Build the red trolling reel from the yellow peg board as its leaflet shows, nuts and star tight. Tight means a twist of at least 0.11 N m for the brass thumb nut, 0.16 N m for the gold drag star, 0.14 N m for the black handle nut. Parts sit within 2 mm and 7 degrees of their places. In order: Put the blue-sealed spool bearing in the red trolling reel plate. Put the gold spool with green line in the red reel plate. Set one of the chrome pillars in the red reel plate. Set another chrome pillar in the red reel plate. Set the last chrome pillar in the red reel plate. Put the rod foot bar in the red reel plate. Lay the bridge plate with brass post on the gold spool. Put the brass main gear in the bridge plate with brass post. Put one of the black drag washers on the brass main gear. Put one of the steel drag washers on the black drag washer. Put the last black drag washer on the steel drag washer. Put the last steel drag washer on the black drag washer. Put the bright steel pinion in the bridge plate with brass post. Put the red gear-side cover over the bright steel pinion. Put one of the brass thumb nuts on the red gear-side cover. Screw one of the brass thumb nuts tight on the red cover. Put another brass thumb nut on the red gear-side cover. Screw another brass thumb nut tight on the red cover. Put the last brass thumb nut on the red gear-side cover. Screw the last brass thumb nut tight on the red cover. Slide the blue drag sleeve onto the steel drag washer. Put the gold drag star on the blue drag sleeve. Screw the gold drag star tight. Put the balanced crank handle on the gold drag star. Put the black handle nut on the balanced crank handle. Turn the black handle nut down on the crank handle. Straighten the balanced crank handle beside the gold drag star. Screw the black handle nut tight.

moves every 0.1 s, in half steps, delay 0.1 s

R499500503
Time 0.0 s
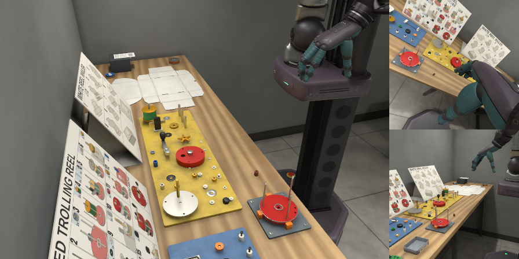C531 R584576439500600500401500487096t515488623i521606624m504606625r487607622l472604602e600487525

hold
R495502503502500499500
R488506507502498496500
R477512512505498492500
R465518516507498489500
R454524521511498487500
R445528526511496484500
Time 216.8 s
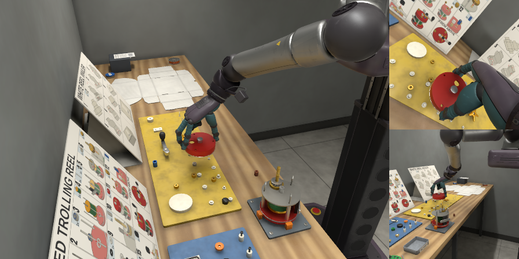C531 R502625439500600500403500474089t515494625i524599626m506598625r490542556l478541551e572533386

R599448408500574500500
R598448406502574499500
R598448406502574499500
R595448406502574499500
R595446406502574499500
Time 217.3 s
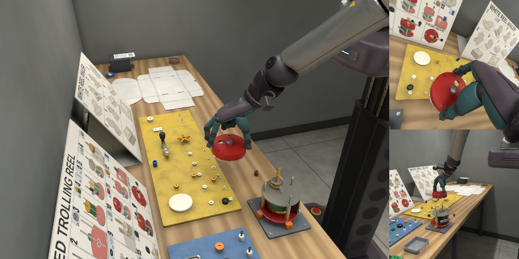C531 R522615419499600500404500526089t515494625i524599626m506598625r490542556l478541551e599500380

R594446404500574500500
R596446403499574498500
R593460407499572498500e526450528
R585484416501564497500
R566512435501550497500
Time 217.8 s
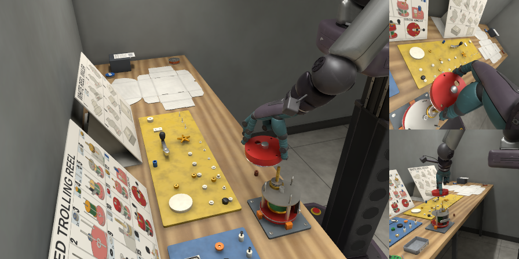C531 R541604400499600500430499571089t515494625i524599626m506598625r490542556l478541551e610479389

R539532460501532497500
R516538481
hold
R500512500
hold
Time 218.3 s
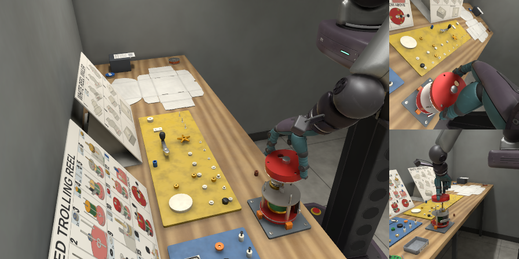C531 R549609391500600501448499586089t515494625i524599626m506598625r490542556l478541551e610483386

hold
hold
R501500502498500504500
R502502503496500505500
R502506503495500508500
R502506503495502508500t501517503i498496501r500501500
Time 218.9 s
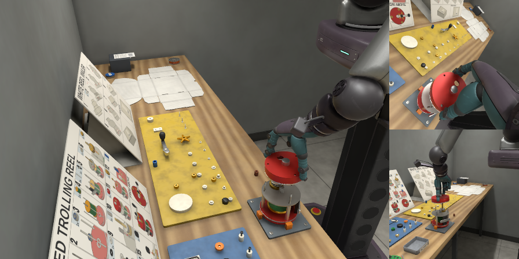C531 R549610391499600500448500586089t515494625i524599626m506598625r490542556l478541551e611483386

R502508503498502508500
R502508503497502507500
R502518503497502507500
R502528503497500507500
R502540503
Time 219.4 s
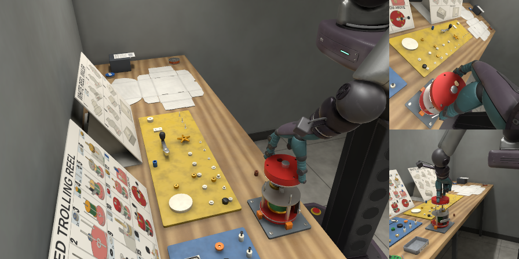C531 R549612391494600497449499586089t515495625i523600626m506598625r490543556l478541551e613486385

R501544502
R501544502t500516502i500496501m501491500
R499538503
R501526502
hold
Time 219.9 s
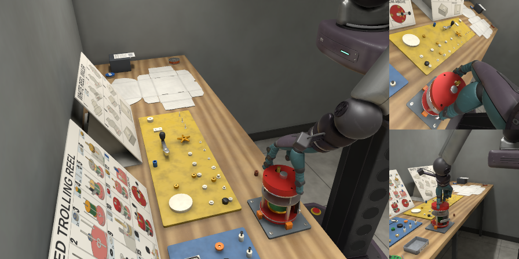C531 R549621391492600497449499586089t515495625i523600626m506598625r490543556l478541551e614494381

hold
hold
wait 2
R501500502499500498500t499516502
R501502502501500497500
hold
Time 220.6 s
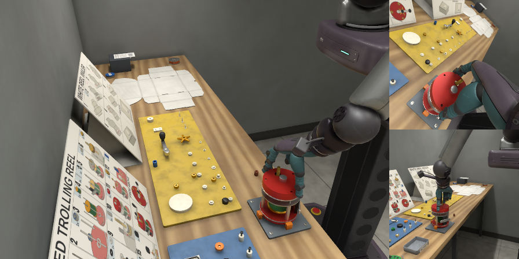C531 R549623391492600496449499586089t515495625i523600626m507598625r490543556l478541551e614495381

R501504502
hold
R502504503
hold
R502504503
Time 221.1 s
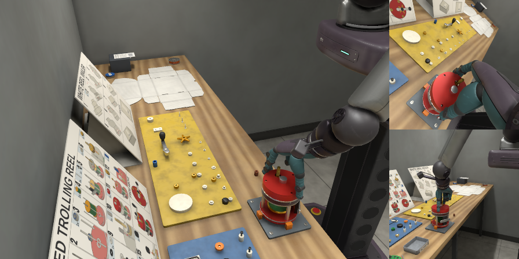C531 R549624391493600497449499586089t514495625i523600626m507598625r490543556l478541551e613496381

R501504502
hold
hold
hold
R499506503
R499512503
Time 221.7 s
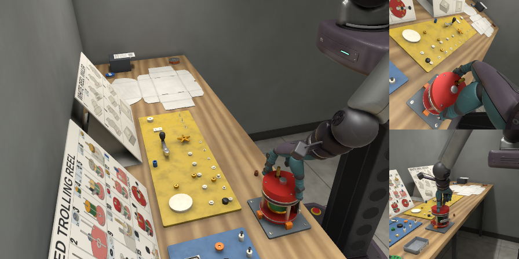C531 R549624391493600497449499586089t514495625i523600626m507598625r490543556l478541551e613497380

hold
hold
hold
hold
R501500502t500512502i500497501m500493501
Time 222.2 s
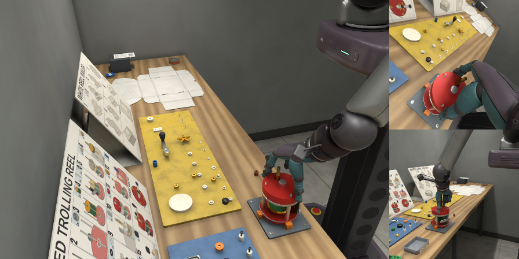C531 R549626391493600497449499586089t514494625i523600626m507598625r490543556l478541551e612498380

Rt500504501i500499500m500498500
Rt500499500i500501500m500501500
Rt500497500i500502500m500503500
Rt500497499m500505500
hold
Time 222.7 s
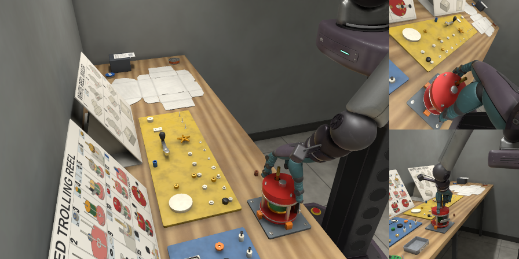C531 R549626391493600497449499586094t514492624i523601626m506600626r490543556l478541551e612499380

Ri500501500m500505500r500499501l500499501
Rt501498500i500503500r500497503l501498503
Ri500503499r500498506l501498505
Ri500503499r500499504
Rr500500503
Rr500500502l500500502
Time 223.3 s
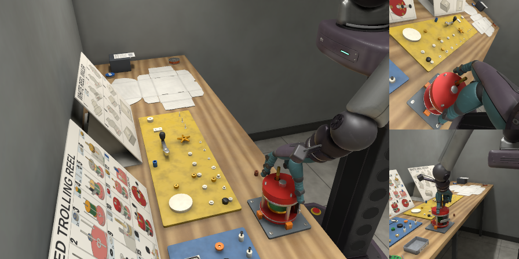C531 R549626391493600497449499586096t515488623i523603625m506606626r490540561l479539555e612499380

Rr500500502
Rt500499500r500500502l500500502
Rr500500502
Rr500500502l501500502
Rr500500502
R502490503l500500501
R502474503
R501452502
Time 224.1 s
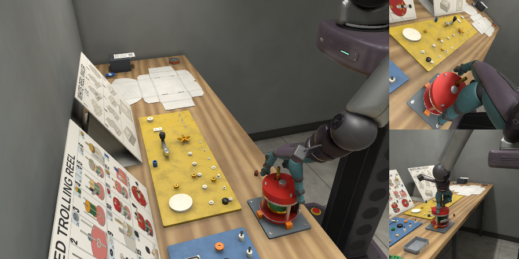C531 R549626391493600497449499586096t515487623i524605624m506606626r490540566l479539559e612498380

R501432502
R501426502
R501436502
R501454502
hold
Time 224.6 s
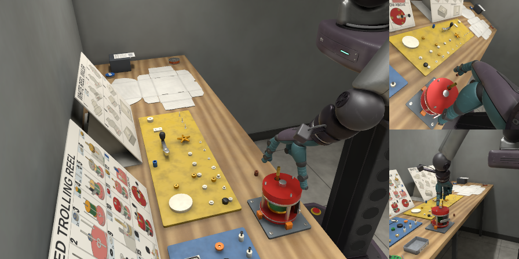C531 R549614391493600497449499586096t515487623i524606624m506606626r490540566l478539560e614488384

hold
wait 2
Rm500499500
Ri498500500m499483499
Ri495500499m498454485
Ri493500499m499443461
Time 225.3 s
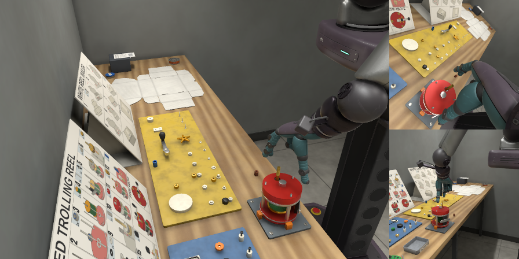C531 R549611391493600497449499586096t515488623i523606624m506601626r490540566l478539560e615486385

Ri494501499m501460454
Rm501484466
Rm501497485
hold
hold
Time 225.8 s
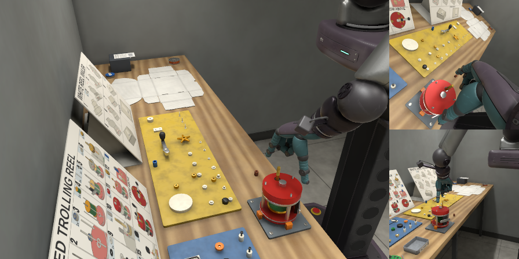C531 R549611391493600497449499586071t515488623i515603625m506544576r490540566l478539560e615486385

R488492507500494500500t500512502i500488501
R473486514499486498500
R443496525501472497500t500513500i500488498
R417514533501460497500t500509496i500490489
R395530542502448499500t500510490i501488482
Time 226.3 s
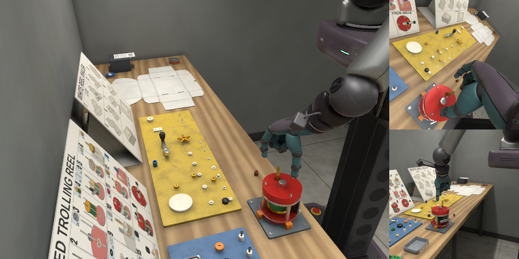C531 R544610394495600497441500581050t515502624i515589624m506543575r490540566l478539560e613485385

R385538546502442499500t501512483i501490485
R383540549503440498500t501510486i501490493
R380540549503438498500t501511491i501489499
R378540550502438499500t500510497i500495500
R378540550502438499500t500505499i500495500
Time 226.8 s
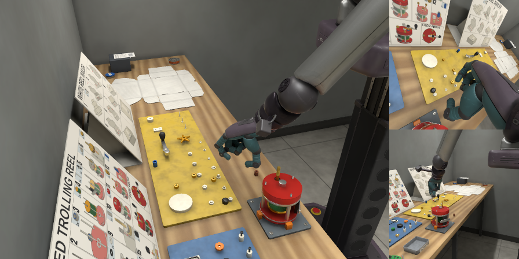C531 R520618402498600497414500551022t517519607i517570608m506543575r490540566l478539560e598494383

R378540550502438499500i500497500e407580504
R380540549502438499500e404590511
R383542549502438499500t500503500e403592521
R386544547503440501500t501504500e400594532
R401556541503448501500t500501500i500499499e415602532
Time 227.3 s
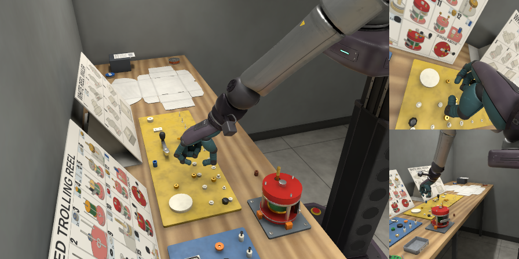C531 R495627412501600499400501509016t517524606i517567608m506543575r490540566l478539560e578509384

R422562533501460502500t501503499i501496498m500500498r500500499l501500499
R452564522501474502500t500501500i500499500m500500499r499500500l501500500
R477556512t500504499i500497499m500500498r500500499l500500499
R491534505t500500501i499502501m500500501r500500501l500500501
R498516501
